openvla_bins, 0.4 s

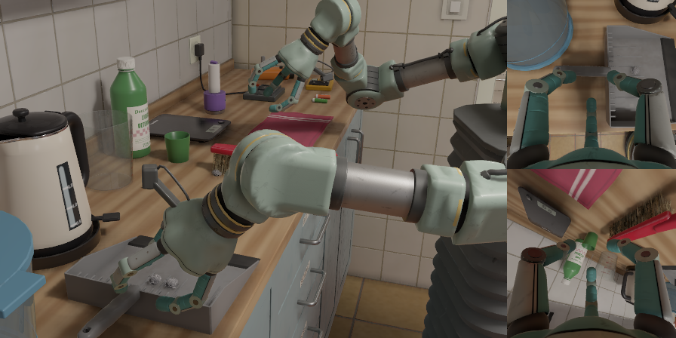R 27 -166 1261, -63 66 42, -20 38 -90, 53, tips 0 -35 147, 30 17 146, -30 17 146. L -134 139 696, -66 57 49, -4 -68 73, 53, tips 0 35 147, 30 -17 147, -30 -17 147. Camera 1369, 0 -92 -38

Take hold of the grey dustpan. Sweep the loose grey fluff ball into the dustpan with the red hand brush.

159 173 76 120 146 110 96 128 128 128 128 128 128 128 128 128 128 128 128 128 128 128 96 128 128 128 128 128 128 128 128 128
